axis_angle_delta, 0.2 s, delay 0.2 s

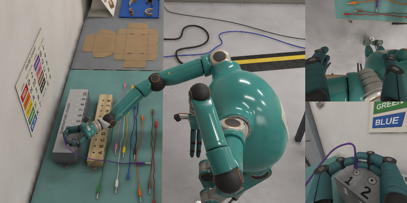R 792 136 129, 80 60 2, 60 -80 2, 2, tips 0 -11 130, 12 7 131, -12 9 131. L 224 291 350, 0 0 -100, 0 -100 0, 126, tips 0 75 145, 12 -74 147, -12 -74 147. Base. Camera 348 1256 1449, 3 -73 -69, -100 -4 0

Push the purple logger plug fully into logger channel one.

right position: 0.0 0.0 -1.3; rotation: 0.30 0.93 0.22 0.1; gripper: 0.0; thumb: 0.0 1.9 -1.6; index: 0.0 -1.8 -1.2; middle: 0.0 -1.9 -1.2
base: 0.0 0.0 0.0
